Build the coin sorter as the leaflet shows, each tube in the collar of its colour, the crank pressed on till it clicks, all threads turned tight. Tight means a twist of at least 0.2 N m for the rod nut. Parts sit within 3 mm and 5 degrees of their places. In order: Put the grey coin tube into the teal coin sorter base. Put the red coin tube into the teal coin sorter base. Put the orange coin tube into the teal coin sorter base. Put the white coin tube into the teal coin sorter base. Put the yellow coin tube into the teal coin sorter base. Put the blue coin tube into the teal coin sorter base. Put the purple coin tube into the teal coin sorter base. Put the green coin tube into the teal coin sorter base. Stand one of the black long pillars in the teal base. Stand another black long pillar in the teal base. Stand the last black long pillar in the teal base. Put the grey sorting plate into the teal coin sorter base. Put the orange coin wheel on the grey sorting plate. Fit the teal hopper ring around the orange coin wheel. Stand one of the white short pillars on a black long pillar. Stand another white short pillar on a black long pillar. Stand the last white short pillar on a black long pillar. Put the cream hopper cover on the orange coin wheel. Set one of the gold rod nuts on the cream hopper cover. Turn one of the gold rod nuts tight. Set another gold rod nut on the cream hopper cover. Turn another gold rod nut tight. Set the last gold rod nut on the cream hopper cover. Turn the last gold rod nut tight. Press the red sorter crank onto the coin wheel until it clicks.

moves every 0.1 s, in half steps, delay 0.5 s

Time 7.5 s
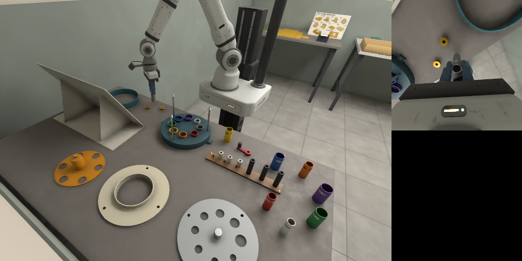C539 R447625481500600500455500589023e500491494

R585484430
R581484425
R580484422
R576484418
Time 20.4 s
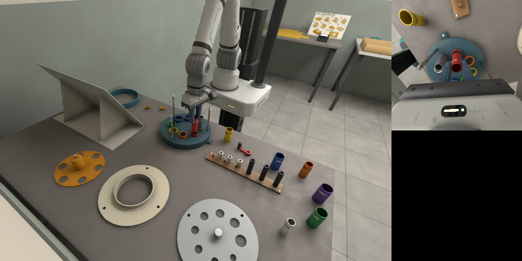C539 R505617408500600499431500428025e530488466

hold
R500502500
R500506500
R500510500
R498510499
R500510500
R500510500
R500510500
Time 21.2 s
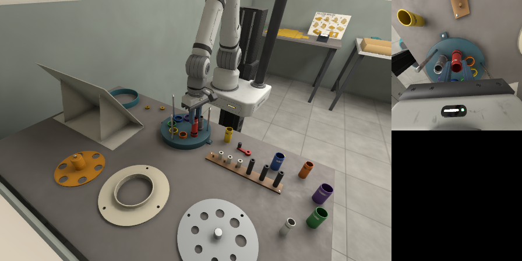C539 R505618408500600499431499428025e530489465

R500510500
R500510500
R500510500
R500508500
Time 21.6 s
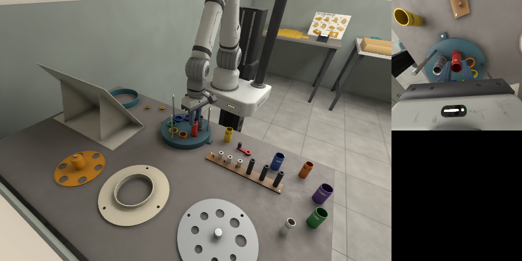C539 R505620408500600499431499428025e529490464

hold
hold
R500500500500498500510
R500500500500498500506
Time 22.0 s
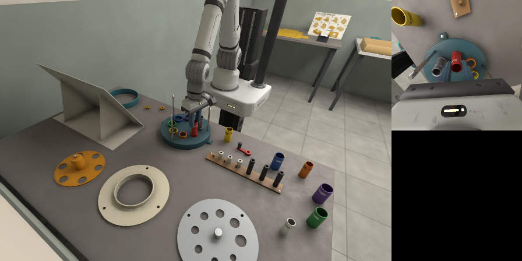C539 R505622408500600500431500428025e528490462

R500500500500500500500
hold
R500498500
R500486500
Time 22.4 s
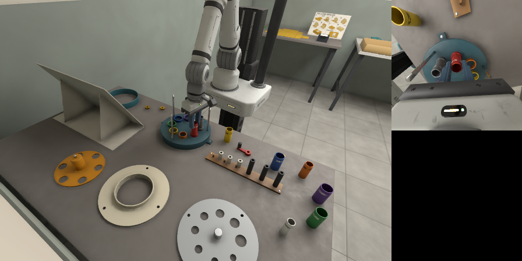C539 R505623408500600499431499428025e528491461

R502470501
R507450497
R516436493500500500514
R541434483
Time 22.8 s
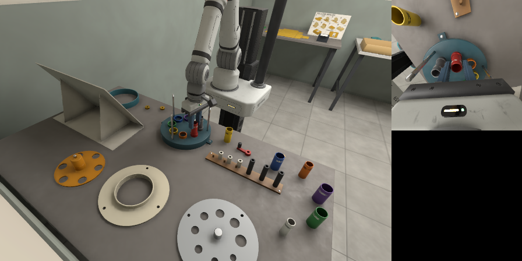C539 R505623408500600499431499428031e528491461

R565440474
R583458464500498500500
R591476459
R595496460
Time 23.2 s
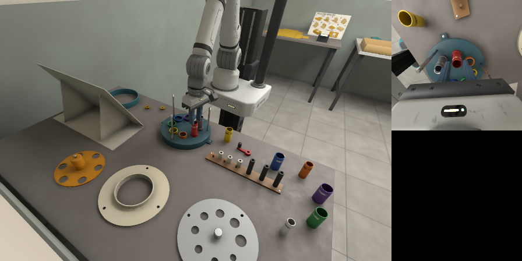C539 R506616408500600499431499428031e530489465

R596510458
R596520458500498500500
R596522458
R595524460
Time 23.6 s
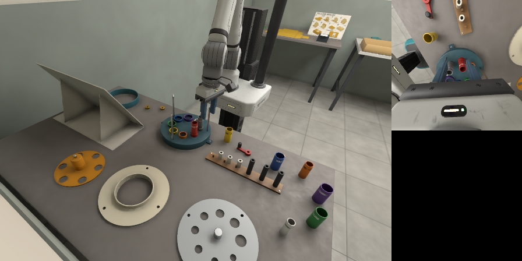C539 R520605402499600499432499427045e537485471

R596522458
R594524457501498498500
R596524458
R595524460
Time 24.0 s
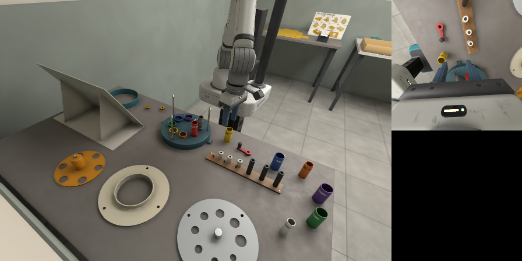C539 R540607393499600500432499426045e544487466

R595522460498498499500
R595522460
R596522458
R594520457
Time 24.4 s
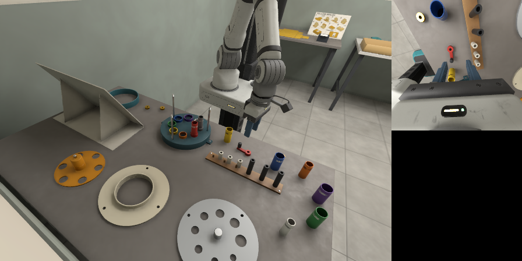C539 R558611386499600500433499426045e551491456

R593518459
R589516461499498497500
R582514466
R567512471
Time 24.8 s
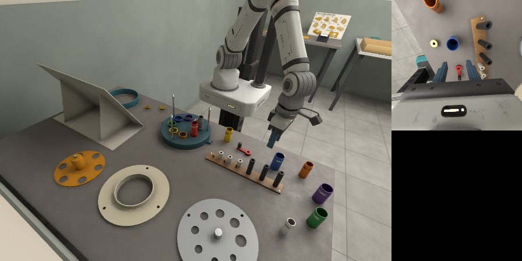C539 R581616376499600500434499425045e561498448

R554512477500500500500
R530514485
R510516495
R500510500
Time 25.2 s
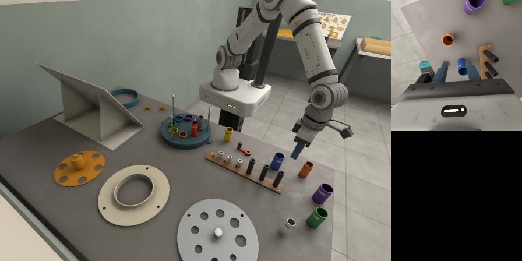C539 R600620368500600500434500425045e571506440

R500504500
hold
hold
hold
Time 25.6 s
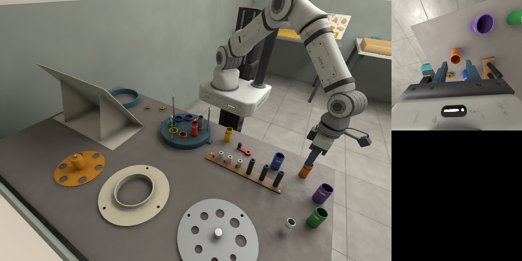C539 R609623364500600500434500425045e577513435

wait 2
R500502500
R505504499
R505508499
R505510499
R503510499
R502510501
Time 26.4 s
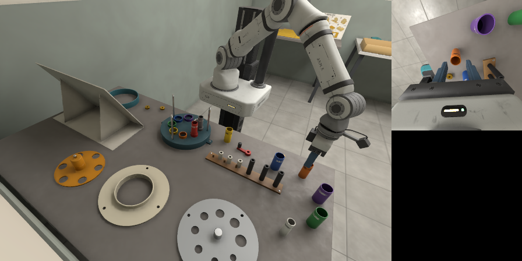C539 R609624364500600500434500425045e577514435

R500510500
R500510500
R500510500
R500512500
